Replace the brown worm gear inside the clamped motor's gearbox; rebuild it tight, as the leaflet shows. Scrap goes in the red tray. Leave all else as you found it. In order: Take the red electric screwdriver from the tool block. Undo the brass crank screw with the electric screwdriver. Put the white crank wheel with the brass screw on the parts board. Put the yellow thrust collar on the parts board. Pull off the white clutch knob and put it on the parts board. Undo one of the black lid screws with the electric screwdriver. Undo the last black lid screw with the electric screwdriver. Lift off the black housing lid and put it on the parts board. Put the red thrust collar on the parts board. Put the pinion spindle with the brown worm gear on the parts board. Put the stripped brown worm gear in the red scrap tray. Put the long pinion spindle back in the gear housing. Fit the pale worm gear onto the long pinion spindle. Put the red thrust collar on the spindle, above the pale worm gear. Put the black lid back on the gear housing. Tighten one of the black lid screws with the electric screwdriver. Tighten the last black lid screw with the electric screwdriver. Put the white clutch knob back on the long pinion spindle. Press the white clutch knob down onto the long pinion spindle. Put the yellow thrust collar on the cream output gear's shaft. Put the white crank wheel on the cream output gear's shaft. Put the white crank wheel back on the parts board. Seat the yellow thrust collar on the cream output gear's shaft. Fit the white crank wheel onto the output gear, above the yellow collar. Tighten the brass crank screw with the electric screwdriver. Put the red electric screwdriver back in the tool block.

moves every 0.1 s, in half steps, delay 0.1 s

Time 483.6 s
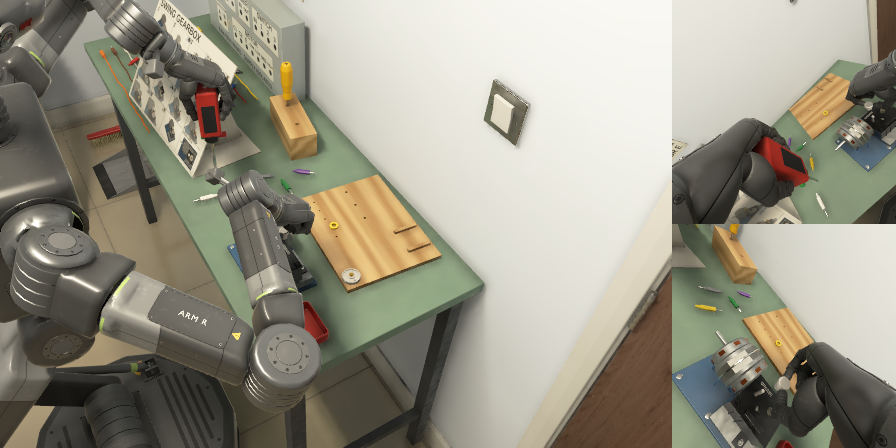C546 R484720449500600500564500577006t518532606i518561608m506545563r490543556l478541551e490682354 L447677491500600500406500467036t506480623i521431625m505429626r487429622l473433609e378637548

Rm500500502r500499501l500500501 Lt507461487i500521493
Ri501496498m500499503r500499502l501499502
hold
hold
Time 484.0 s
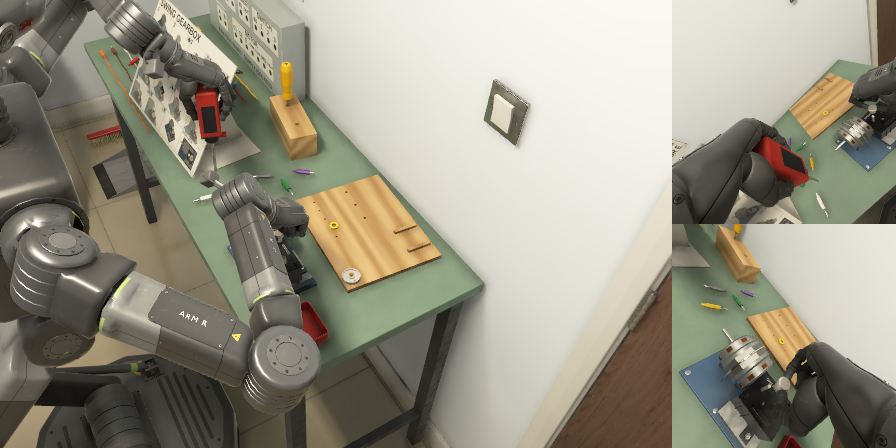C546 R483721448500600499564501577007t518531607i518561608m506545565r490542557l478541552e490683354 L447677491500600500406500467035t505480623i522431625m505429626r487429622l473433609e378637548

R498500500
R494502501502500500500
R492502501
R490500502
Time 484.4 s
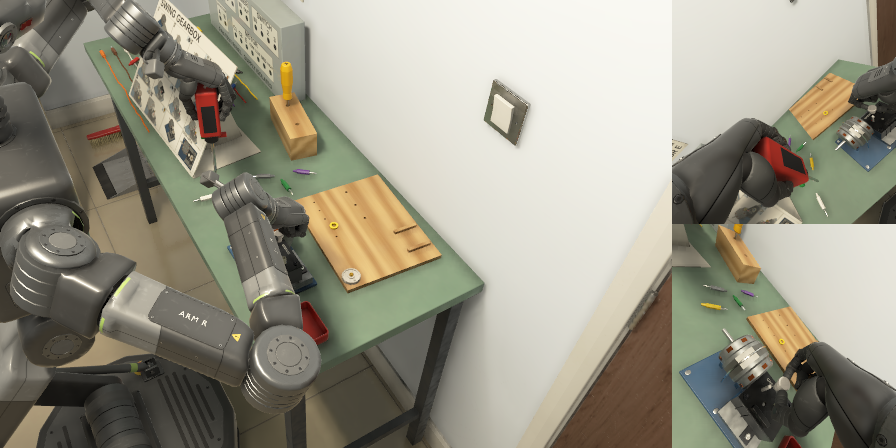C546 R483721449500600500564501577006t518531606i518561608m506544566r490542558l479540553e490683354 L447677491500600500406500467035t505480623i522431625m505429626r487429622l473433609e378637548

R490500502502500498500
R490502502
R492502501502500500500
R496502501
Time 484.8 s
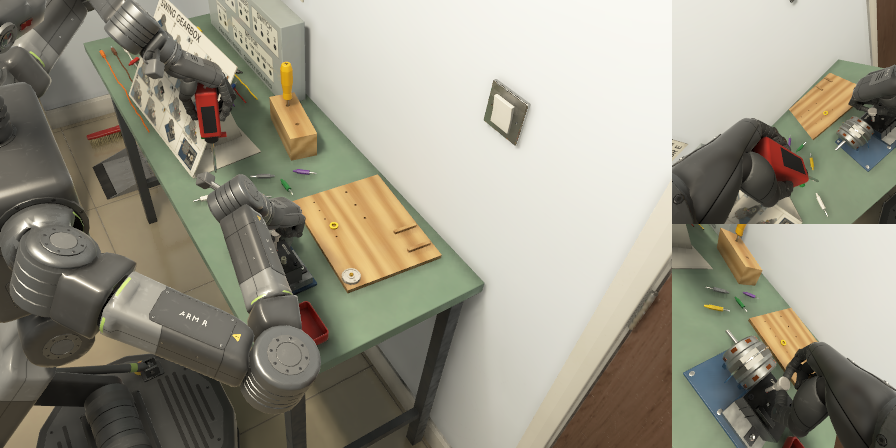C546 R481722449500600501564499577006t518531606i518561608m506544566r490542558l479540553e490684354 L447677491500600500406500467035t505480623i522431625m505429626r487429622l473433609e378637548

R498502498
R500502498
R498502498
R498502500
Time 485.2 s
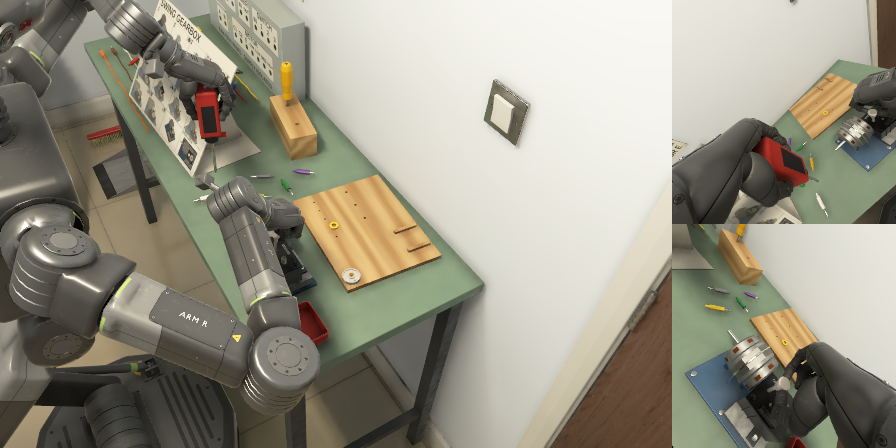C546 R481723449500600501564499577006t518531607i518561608m506544566r490542558l479540553e489684354 L447677491500600500406500467035t505480623i522431625m505429626r487429622l473433609e378637548

R498504500
R498504500
R498504498
R498504498
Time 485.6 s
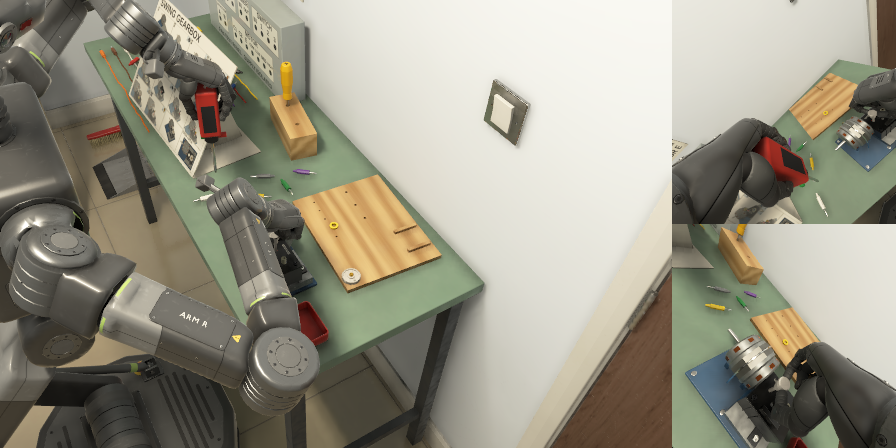C546 R481724449500600501564499577006t518531606i518561608m506544566r490542558l479540553e489685354 L447677491500600500406500467035t505480623i522431625m505429626r487429622l473433609e378637548

R500506498
R500508498
R500506498
hold
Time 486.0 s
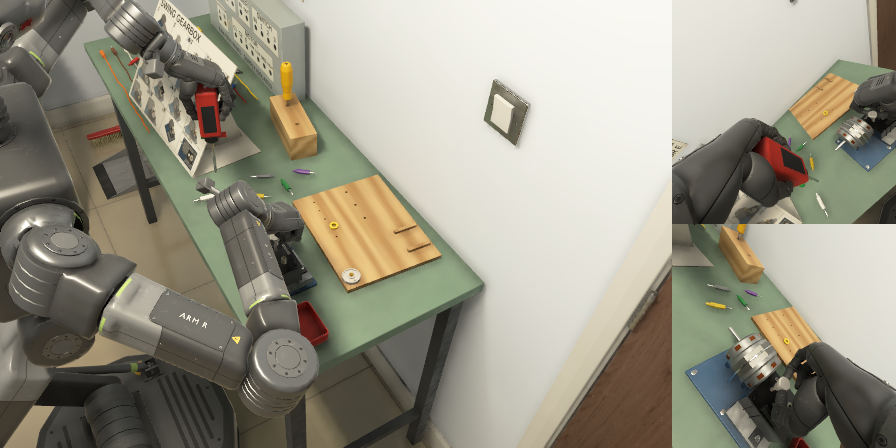C546 R481725449500600501564499577006t518531606i518561608m506544566r490542558l479540553e489686354 L447677491500600500406500467035t505480623i522431625m505429626r487429622l473433609e378637548

R498498498t500501499m500500501r500500501
Ri500495498
Rm500501500r499500500
Rm500500499r500500499
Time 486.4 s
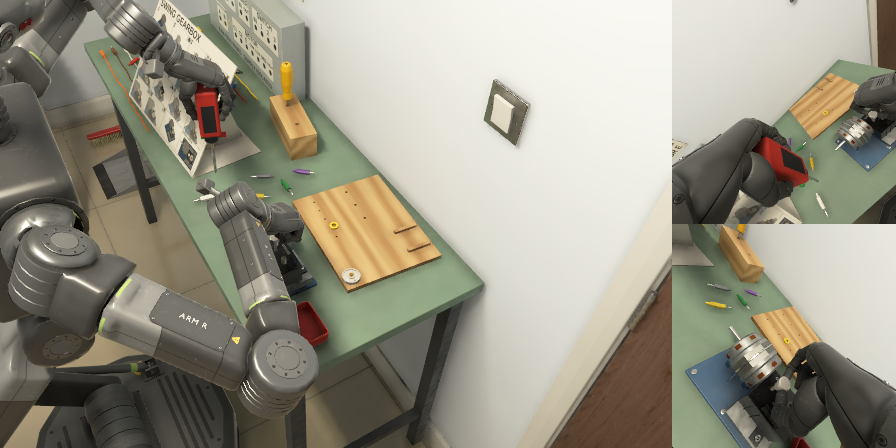C546 R480725449500600501564499577006t518531606i518561608m506544567r490542559l479540553e489686354 L447677491500600500406500467035t505480623i522431625m505429626r487429622l473433609e378637548

Rt500502499
hold
Rt500501500i501497499
R498498500t500500499i500499500
Rt500499500i500501500
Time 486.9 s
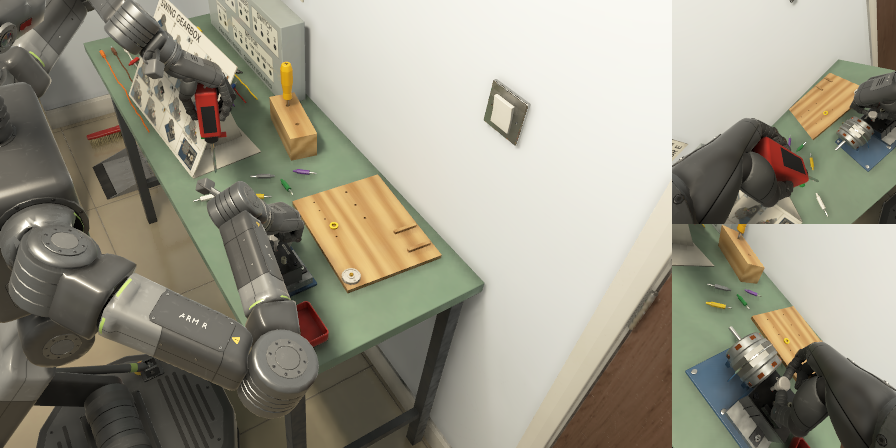C546 R480725449500600501564499577007t518531607i518561608m506544566r490542558l479540553e489686354 L447677491500600500406500467035t505480623i522431625m505429626r487429622l473433609e378637548

Rt500498500i500501500
Rt500497500i500502499
Rt500497500i500502500
Rt499494500i499507500m500500502r500500502l500500502
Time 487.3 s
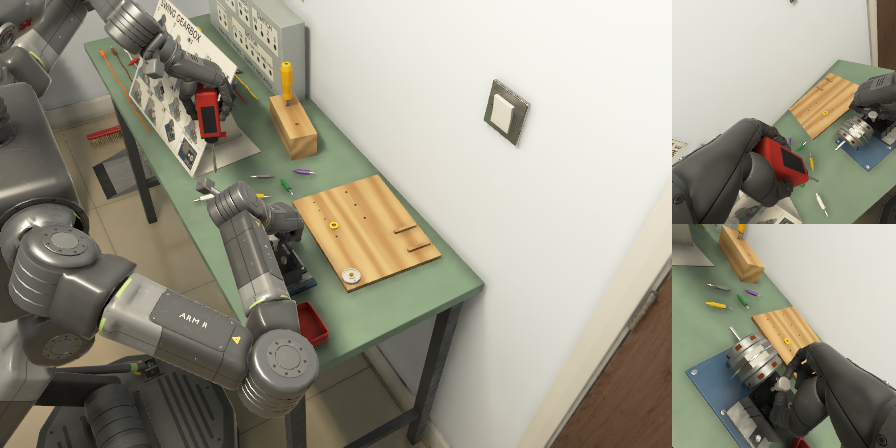C546 R480725449500600501564499577010t518529606i518563608m506544566r490542558l479540553e489686354 L447677491500600500406500467035t505480623i522431625m505429626r487429622l473433609e378637548

Rt499496500m500500505r500498503l500498503
Rm500500506r500497504
Rm500500506r500498503l501499503
hold
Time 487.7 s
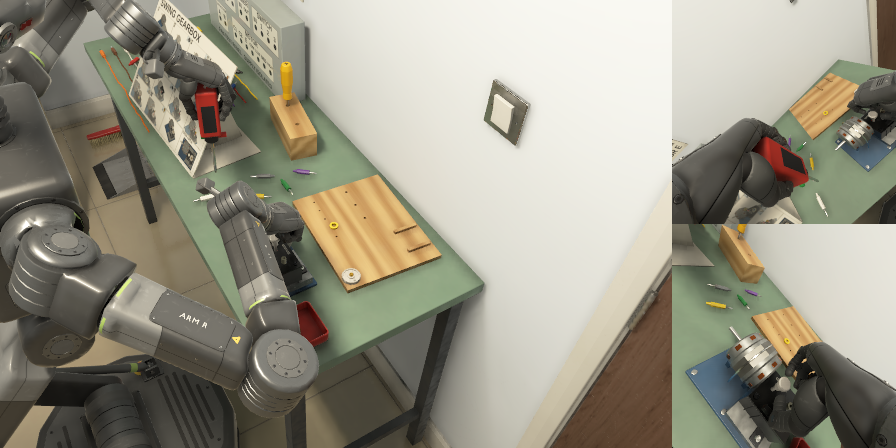C546 R480725449500600501564499577018t517524606i517569608m506544571r490540562l479538556e489686354 L447677491500600500406500467035t505480623i522431625m505429626r487429622l473433609e378637548

Rr500500502
R500496498m500500501r500500502l500500502 Lt509461487
R500490498
R500484498
R498478498498498498500r500501501
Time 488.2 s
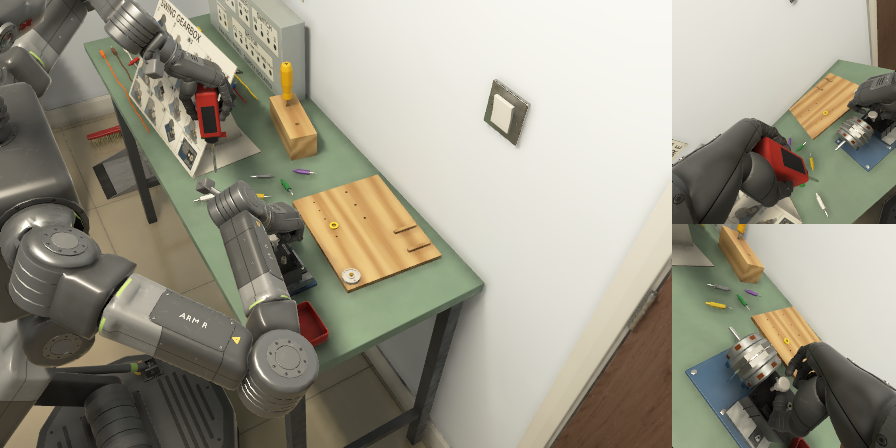C546 R481725449500600501564499577018t517524606i517570608m506544574r490539565l479539559e489686354 L447677491500600500406500467035t506480623i522431625m505429626r487429622l473433609e378637548

R493478495
R486482488
R482492481
R480498481
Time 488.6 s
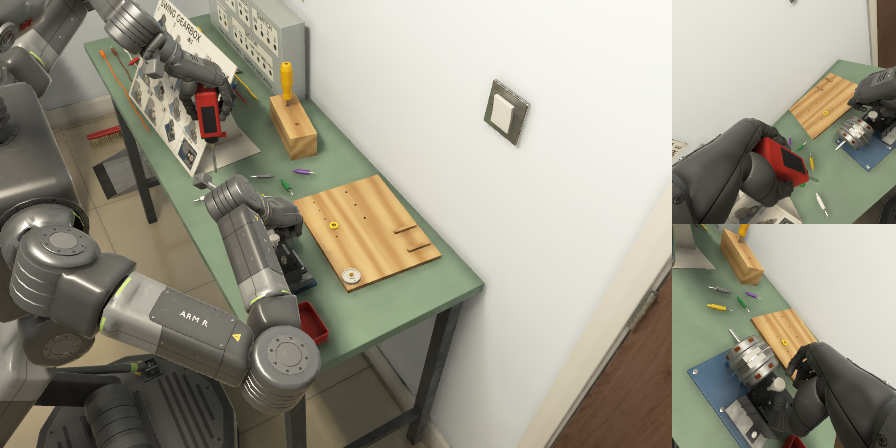C546 R480721448501600500563499578018t517524606i517570608m506544574r490540566l479539559e489684354 L447677491500600500406500467035t506480623i522431625m505429626r487429622l473433609e378637548

R483502485
R490504490
R495506495
R498508498
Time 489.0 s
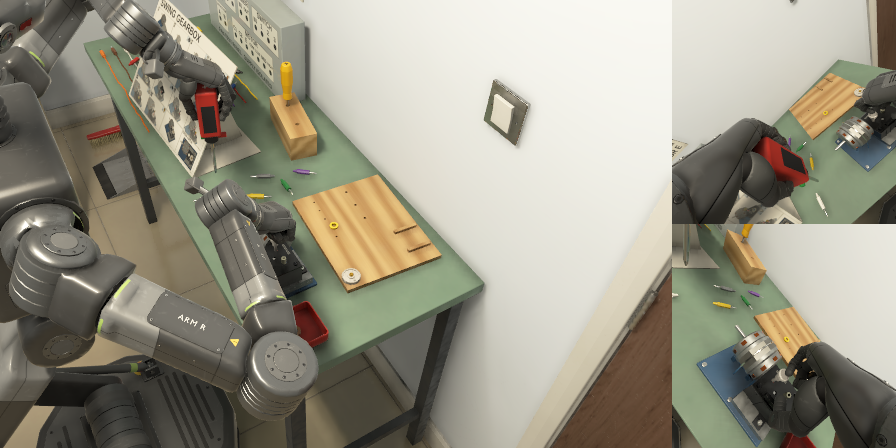C546 R477722445501600500563499578018t517524606i517570608m506544574r490540566l479539559e489684352 L447677491500600500406500467035t506480623i522431625m505429626r487429622l473433609e378637548

R498510500
R500512498
R498514498
R498514498
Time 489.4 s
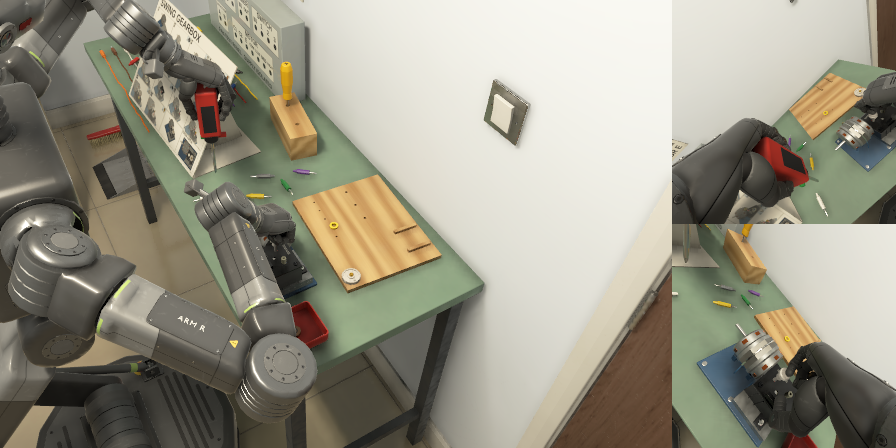C546 R477723445501600501563499578017t517524606i517568606m506544574r490540566l479539559e488685352 L447677491500600500406500467035t506480623i522431625m505429626r487429622l473433609e378637548

R498514498i499502503
R497514496i499503503
Ri499503504
Ri499504504
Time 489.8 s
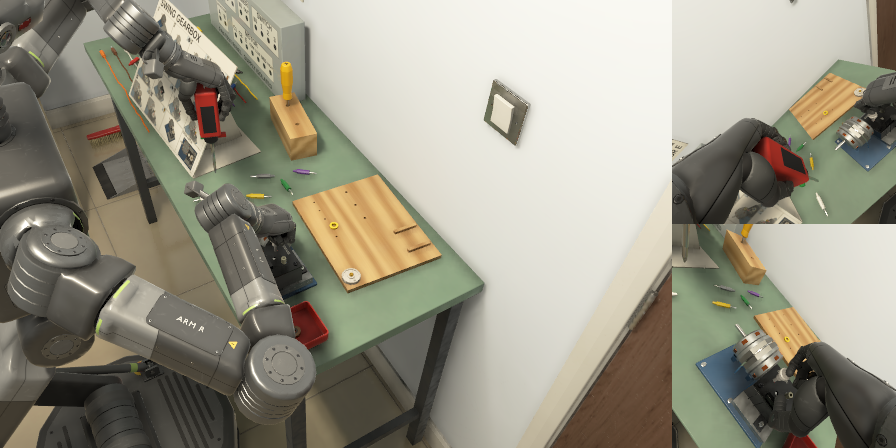C546 R477723446502600502563498578017t517524606i517568605m506544574r490540566l479539559e488685351 L446677491500600500406500467035t506480623i522431625m505429626r487429622l473433609e378637548

Ri499504505
hold
R497516496i499505506
hold
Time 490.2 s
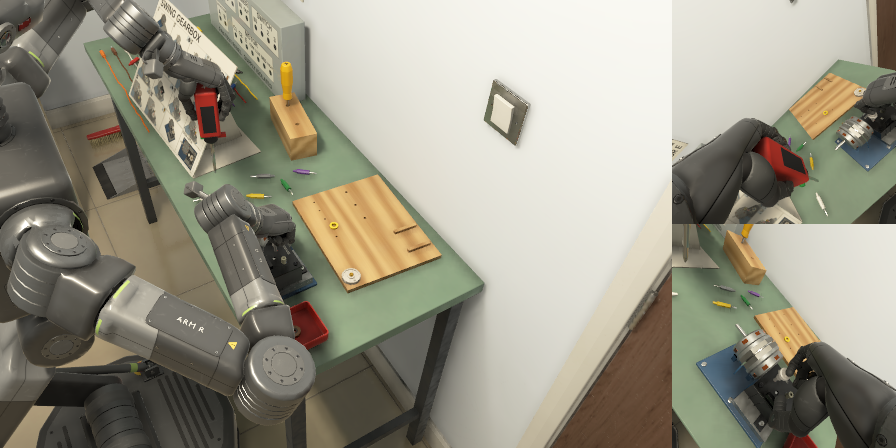C546 R477723445502600502563497578017t517524606i517568606m506544574r490540566l479539559e488685351 L446677491500600500406500467035t506480623i522431625m505429626r487429622l473433609e378637548

R497518496
R497520496i498506506
hold
Ri498507506
R499520496
Ri498508507
hold
R499516496
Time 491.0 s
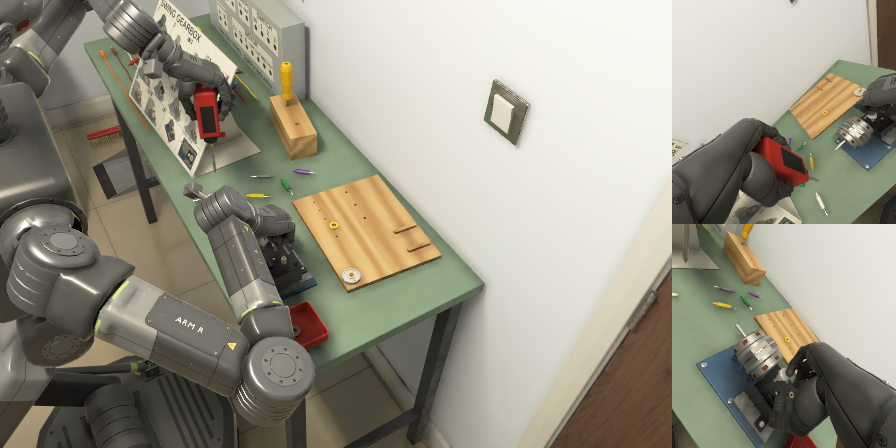C546 R477723446502600503563497578017t517524606i517568606m506544574r490540566l479539559e488686351 L446677491500600500406500467035t506480623i522431625m505429626r487429622l473433609e378637548

R499508496i498509507
R502496500
R511482506
R530476519
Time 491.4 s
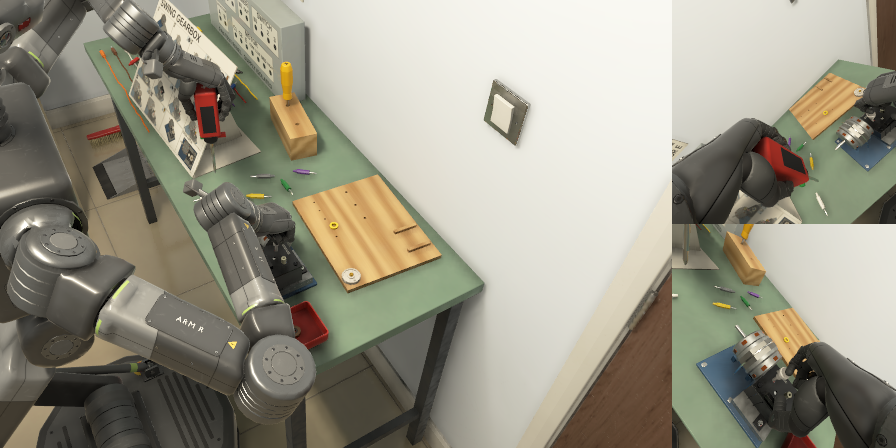C546 R477722445501600501563498578019t517524606i516572611m506544574r490540566l479539559e488685351 L446677491500600500406500467035t506480623i522431625m505429626r487429622l473433609e378637548

R556480538i500502500
R577488555i501495496e515484538
R588494565i502493495
R590496568
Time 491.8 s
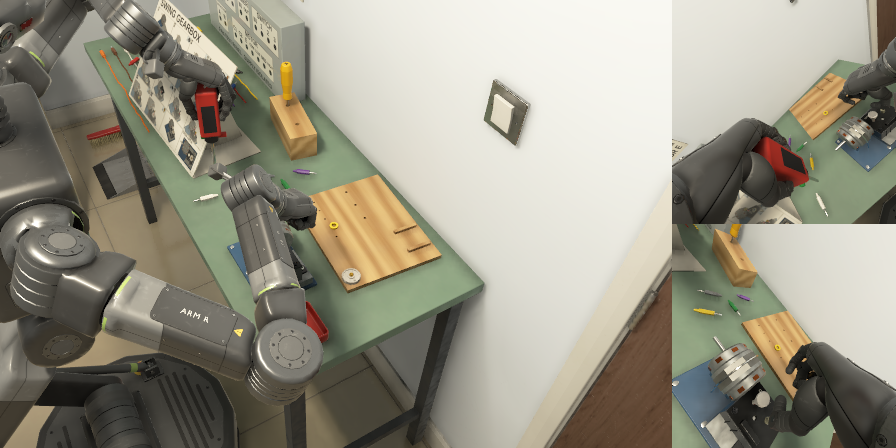C546 R489719454500600500563500578020t517524606i516574611m506544574r490540566l479539559e491683357 L447677491500600500406500467035t506480623i522431625m505429626r487429622l473433609e378637548

R582498578
R571508584i500499499
R554534583
R538564572e494524566
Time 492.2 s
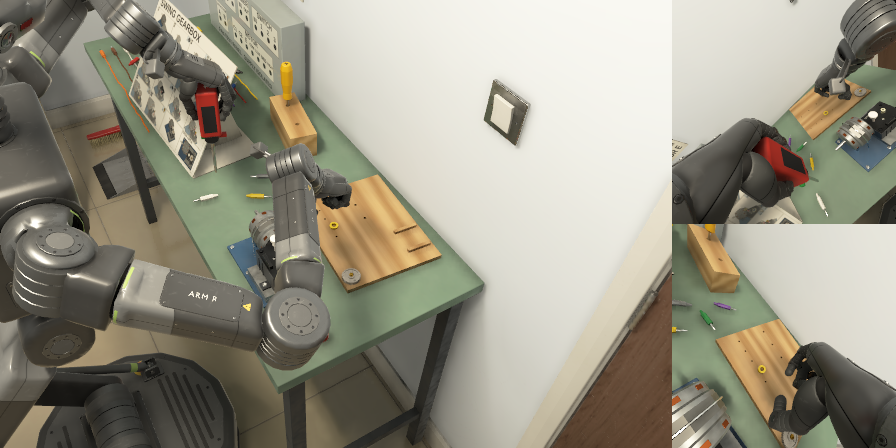C546 R504720469500600500563500578018t517524606i517570608m506544574r490540566l479539559e493682370 L447677491500600500406500467035t506480623i522431625m505429626r487429622l473433609e378637548

R525580556e489530551
R516578540
R509568525
R505554513
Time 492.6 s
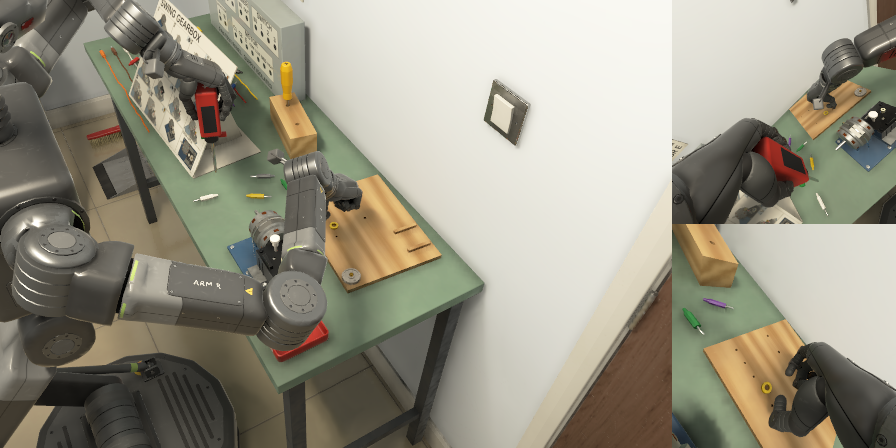C546 R509735480500600500563500578018t517524606i517570607m506544574r490540566l479539559e491687381 L447677491500600500406500467035t506480623i522431625m505429626r487429622l473433609e378637548

R501536506
R500520500
hold
hold
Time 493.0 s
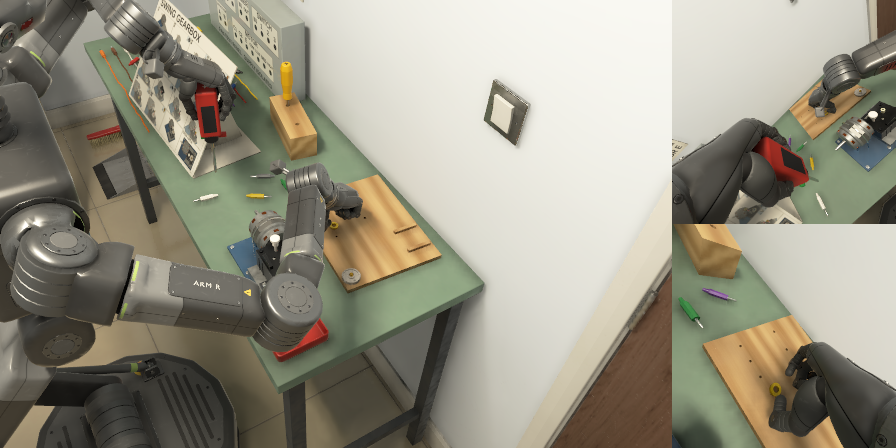C546 R510742482500600500563500578018t517524606i517570607m506544574r490540566l479539559e489691383 L447677491500600500406500467035t506480623i522431625m505429626r487429622l473433609e378637548

hold
R500504498
R500510498
R500516498500500502500
R497518496
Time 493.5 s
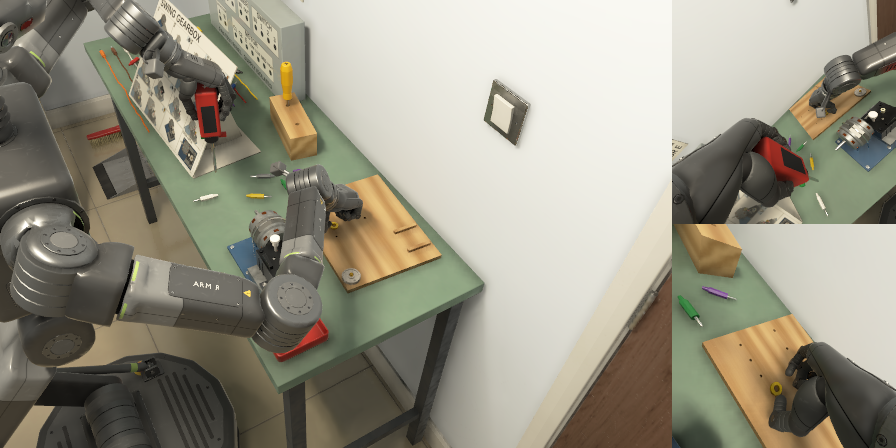C546 R510743481501600500563499578018t517524606i517570607m506544574r490540566l479539559e489692383 L447677491500600500406500467035t506480623i522431625m505429626r487429622l473433609e378637548

R497518496
R498514498
R500508500
R500504498
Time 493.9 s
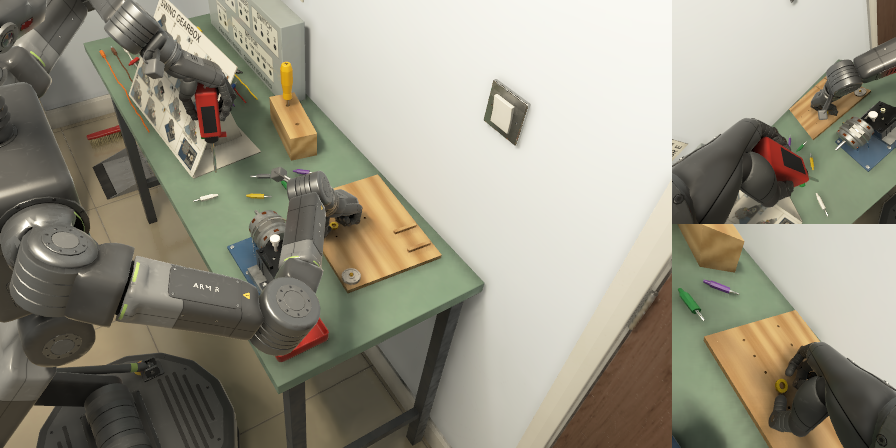C546 R510747481500600500563500578018t517524606i517570607m506544574r490540566l479539559e488693383 L447677491500600500406500467035t506480623i522431625m505429626r487429622l473433609e378637548

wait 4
Ri500500501
R499500496
hold
hold
R500502498t500505500i500495500
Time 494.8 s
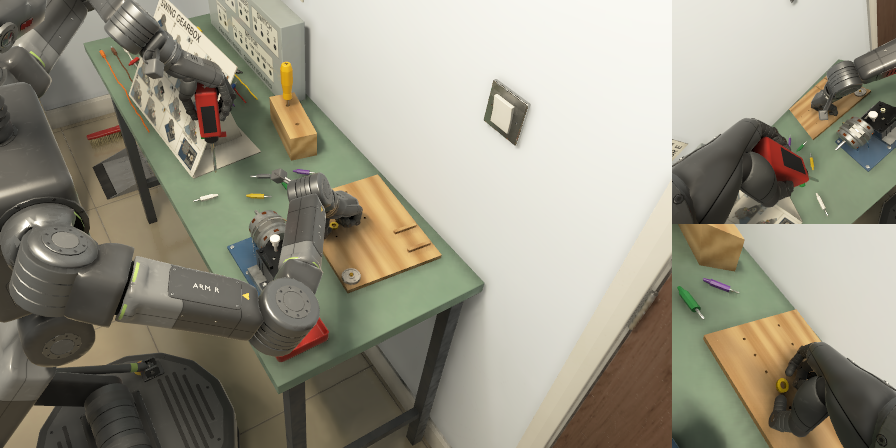C546 R510747481500600501563500578018t517524606i517570608m506544574r490540566l479539559e488694383 L447677491500600500406500467035t506480623i522431625m505429626r487429622l473433609e378637548

hold
hold
R498500498i500496500
Ri500496500
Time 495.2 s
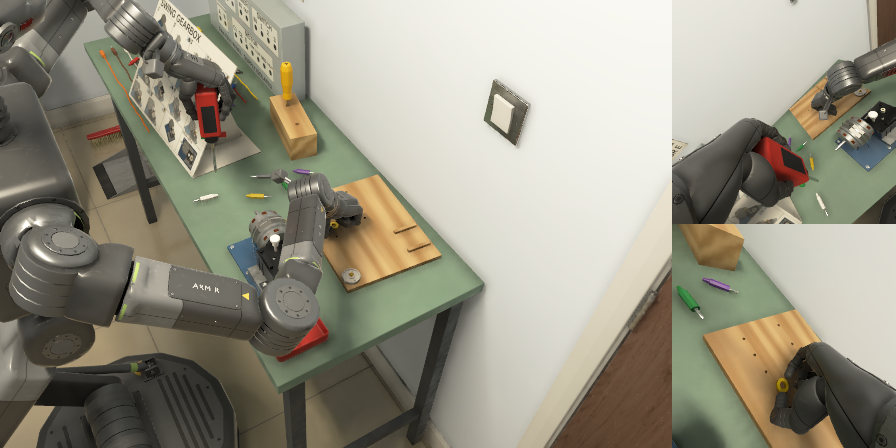C546 R510747481500600501563500578011t517529606i518565607m506544574r490540566l479539559e488694383 L447677491500600500406500467035t506480623i522431625m505429626r487429622l473433609e378637548

R498500498t500502500i500496501
Rt500503500i500496501
Rt500504500i500496501
Rt501500500i500499500
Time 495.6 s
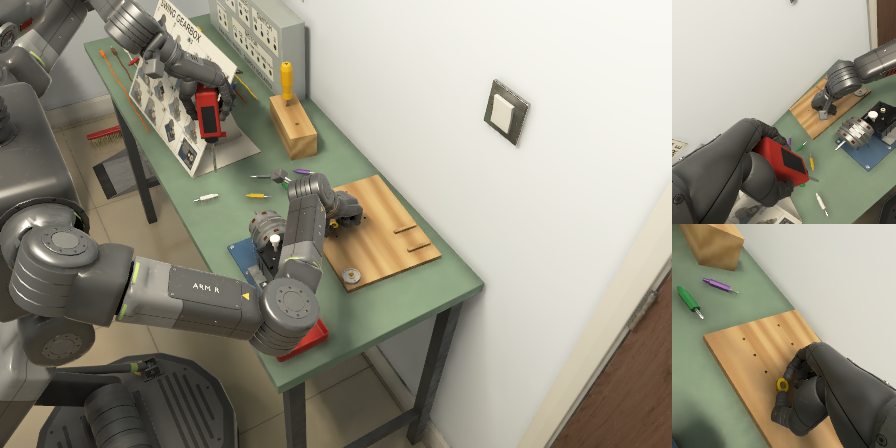C546 R510747481500600501563500578007t517531607i518561608m506544574r490540566l479539559e488694383 L447677491500600500406500467035t506480623i522431625m505429626r487429622l473433609e378637548

Rt501502498i501498498m500500498r500500499l500501499
Ri501497498m500500497r500500497l501500497
Rt500504498i500496498m500500497
Rt500503499i500496499m500500497r500500497l501500497
Rm500500497r500500497l500500497
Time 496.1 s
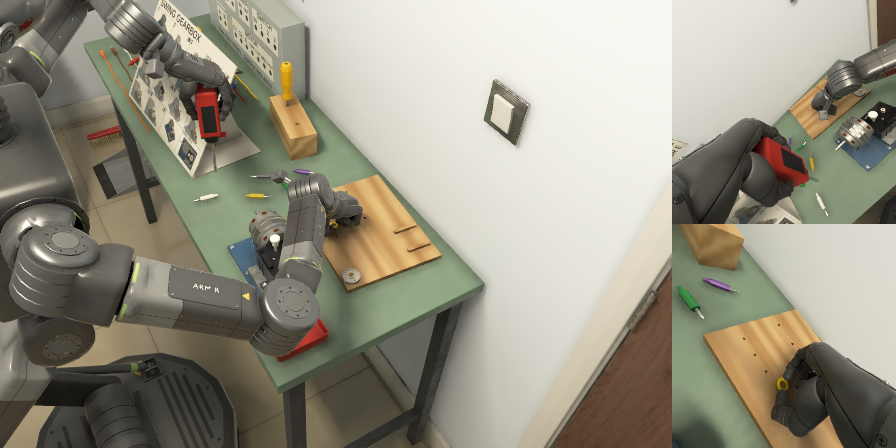C546 R510747481500600500563500578006t518531606i518561607m506544571r491540563l479539557e488694383 L447677491500600500406500467035t506480623i522431625m505429626r487429622l473433609e378637548

Rm500500497
R500498498m500500497r499500497l500501498
R500494498
R500488498m500500497r499501498l500501499
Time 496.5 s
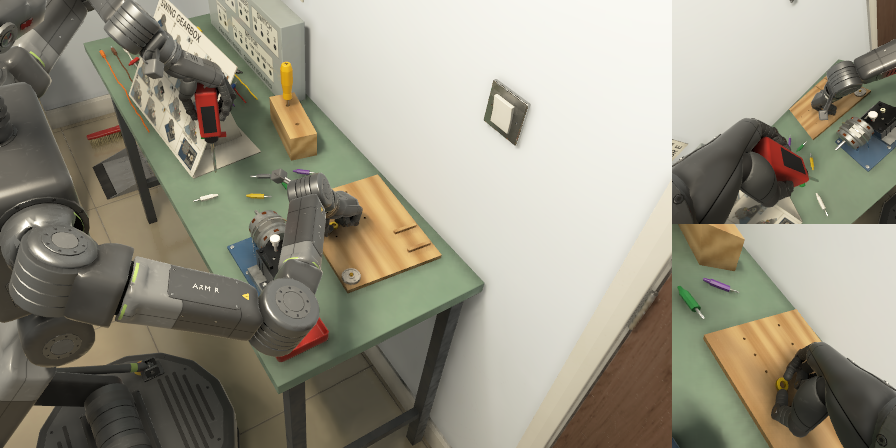C546 R510747481500600500563500578006t518532606i518561607m506544568r491540560l479539554e488694383 L447677491500600500406500467035t506480623i522431625m505429626r487429622l473433609e378637548

R498484498t500501499m500501498l500501499
R498480498i501497499m500500499r500502499
R497478496m500500501r500501501l500500501
R497472493m500500502
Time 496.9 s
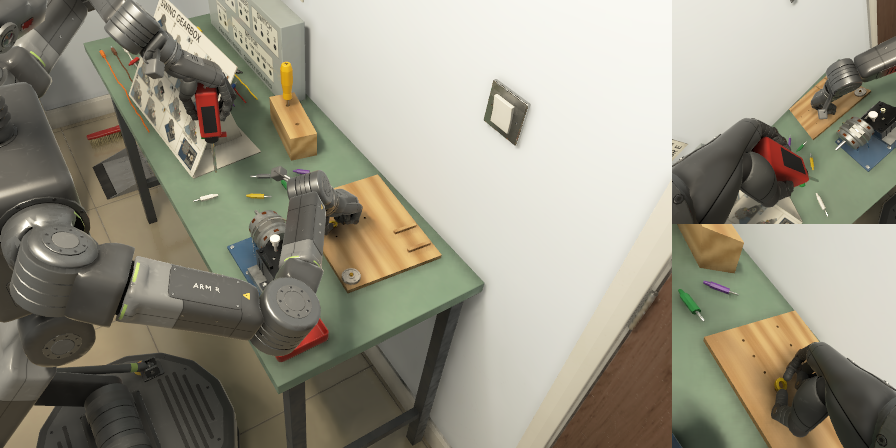C546 R510745481500600500563500578006t518532606i518561608m506544565r490541558l478541553e488693383 L447677491500600500406500467035t506480623i522431625m505429626r487429622l473433609e378637548

R493462485t499500500m500500502
R488450478
R482434469500498500500
R478424461500496500500
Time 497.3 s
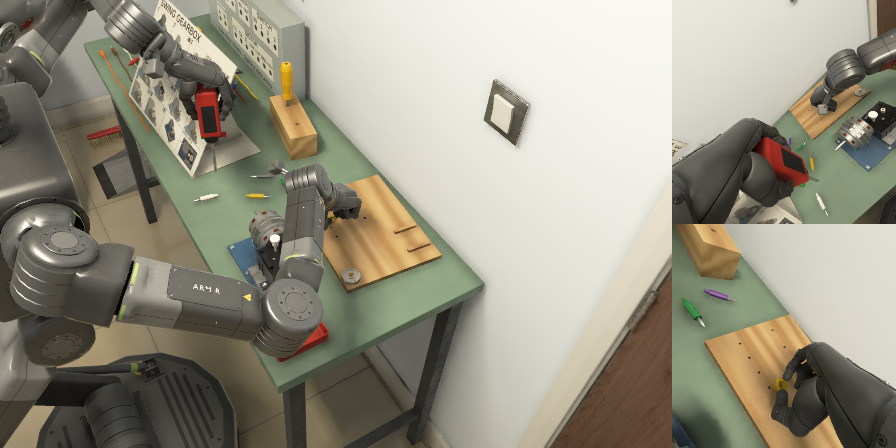C546 R509738479500600500563500578006t517531606i519561608m506544567r490542560l478540554e490691380 L447677491500600500406500467035t506480623i522431625m505429626r487429622l473433609e378637548

R472422448500494500500
R463432436498494500500e509466439
R457450423498492500500t500503499i500497499e504470426
R452470416500490502500i500496499
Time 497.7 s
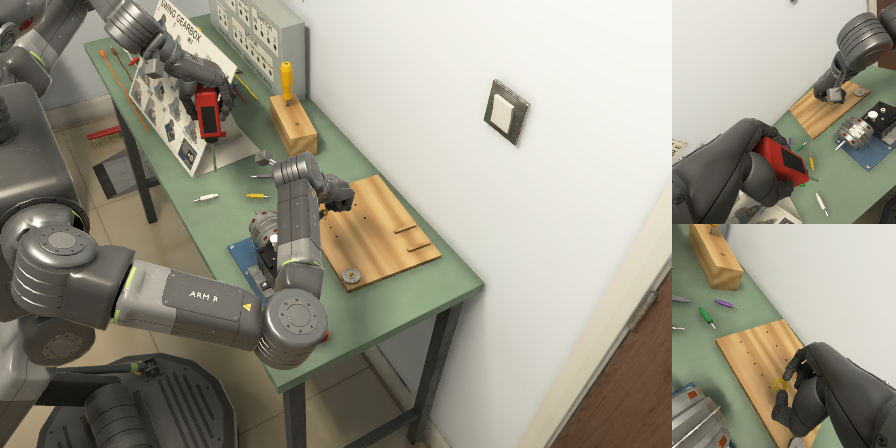C546 R504724469500600500560499580006t517531607i519560608m506544567r490542560l478540554e492685370 L447677491500600500406500467035t506480623i522431625m505429626r487429622l473433609e378637548

R448488410500488502500i500496498m500500499
R448496410500488502500t501504498i501495498r500500499l501500499
R452504416498488500500m500500498r500501498
R458510427498490500500l500501499
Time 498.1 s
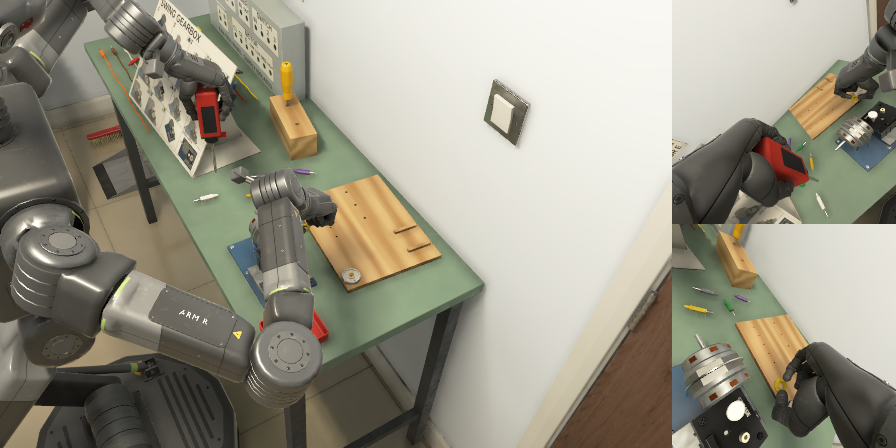C546 R494720452500600501555499584006t517531607i518560608m506544567r490542559l478540554e490682353 L447677491500600500406500467035t506480623i522431625m505429626r487429622l473433609e378637548

R470520451498492500500l500501499
R483528473500494502500t500504498
R494526489500496502500t499503498i500496498m500500501r500500501l501500500
R497518496r500499501l501499501 Lt508461486i498522492r501504500
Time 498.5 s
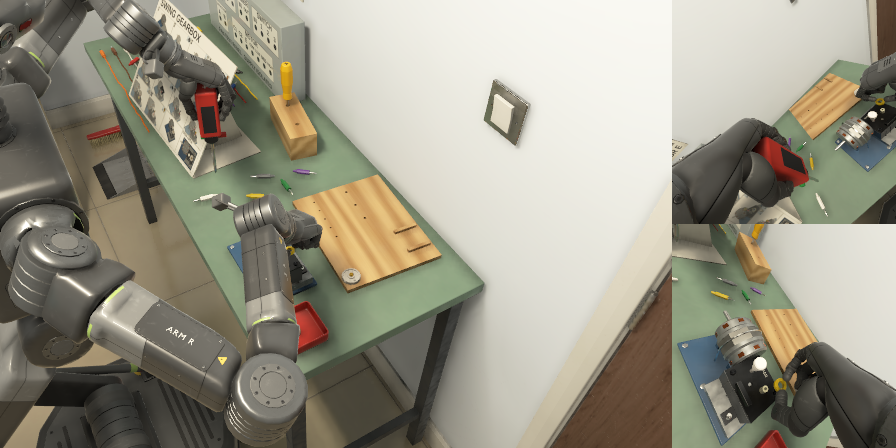C546 R488724441500600500550500587006t518532607i518560608m506544565r490542558l478541552e486681341 L447677491500600500406500467035t506480623i522431625m505429626r487429622l473433609e378637548

Rm500500502r500499502l501499502
R498502500t500502499
Lr501506499
hold
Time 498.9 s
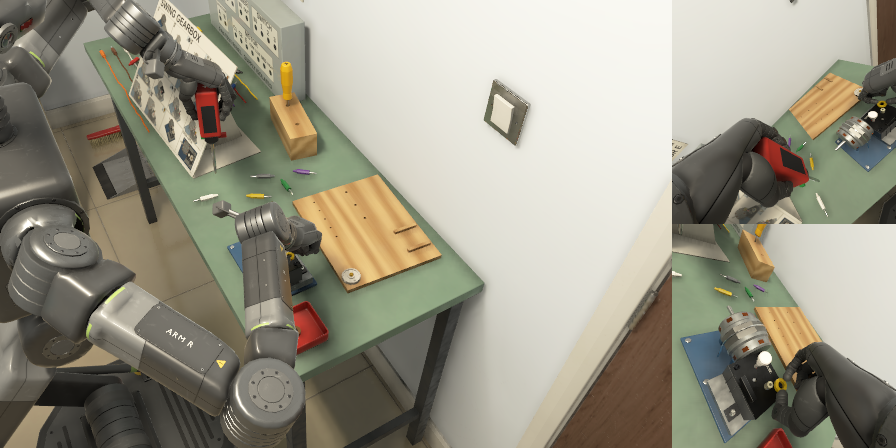C546 R488727441500600500549500587006t517532607i518560608m506544567r490541560l479540554e485682341 L447677491500600500406500467035t505480623i521431625m505429626r487428623l473433609e378637548

hold
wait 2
R498498502
hold
hold
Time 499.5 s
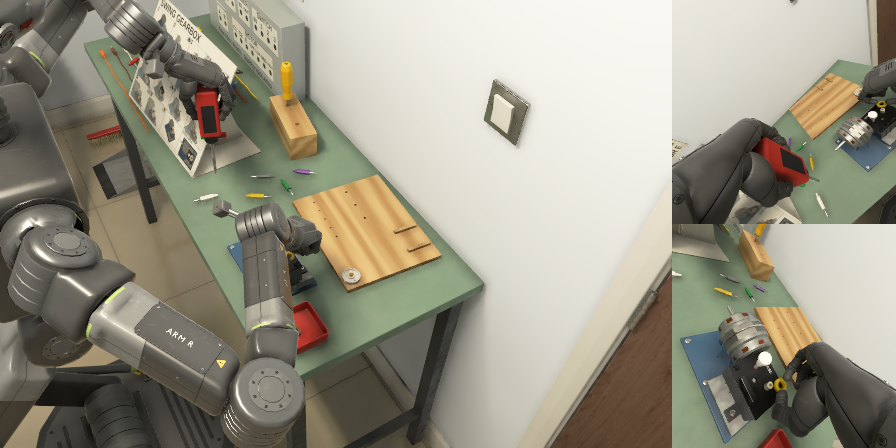C546 R488727441500600500549500587006t517532607i518560608m506544567r490541560l479540554e485682341 L447677491500600500406500467035t505480623i521431625m505429626r487428623l473433609e378637548

hold
R496498501496500503500
R494498501491500506500
R491500504486500511500
R489500506484500513500
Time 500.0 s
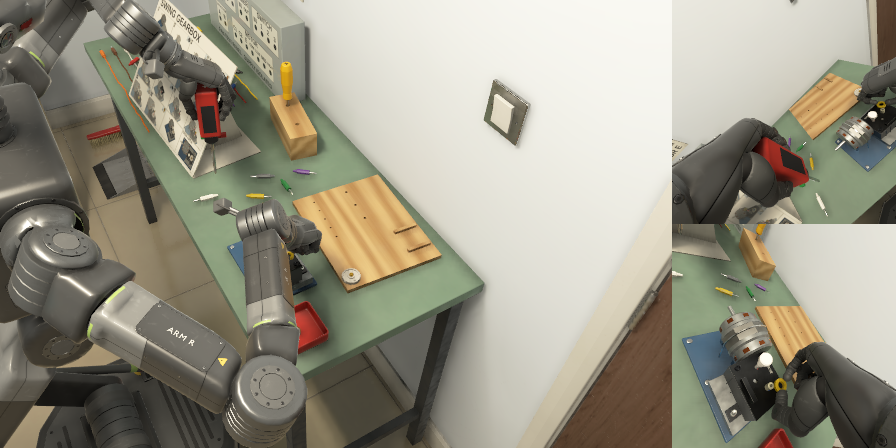C546 R488727441498600498549503587006t517532607i518560608m506544567r490541560l479540554e486682342 L447677491500600500406500467035t505480623i521431625m505429626r487428623l473433609e378637548

R489500506482500514500
R491502506484500511500
R493502503489500508500e511492524
R496502501495500505500
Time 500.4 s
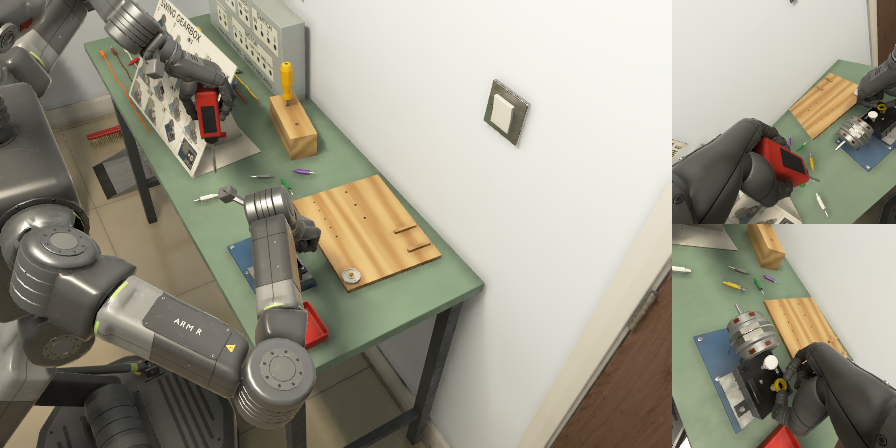C546 R486727442489599487548517586006t517532607i518560608m506544567r490541560l479540554e489682349 L447677491500600500406500467035t505480623i521431625m505429626r487428623l473433609e378637548

hold
R498502498
hold
hold
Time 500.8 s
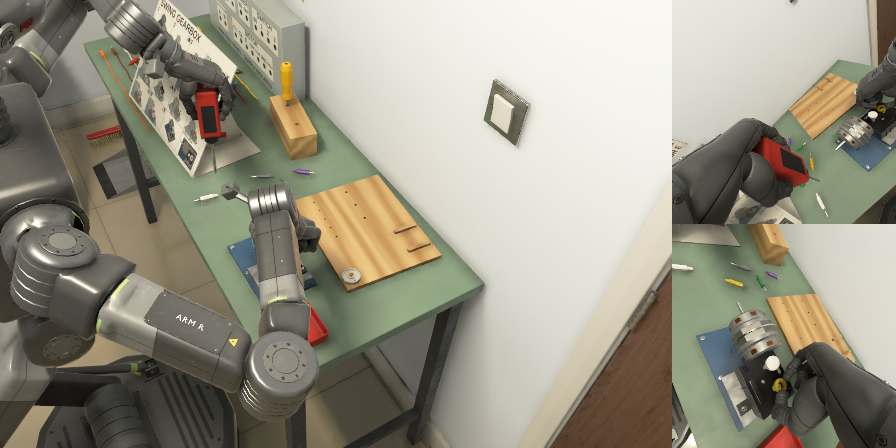C546 R486728442487598484548520585006t517532607i518560608m506544567r490541560l479540554e489681350 L447677491500600500406500467035t505480623i521431625m505429626r487428623l473433609e378637548

R497500496
hold
R495498495 Lt510461487i499521493m500511497r500507498
R495498497506500497500
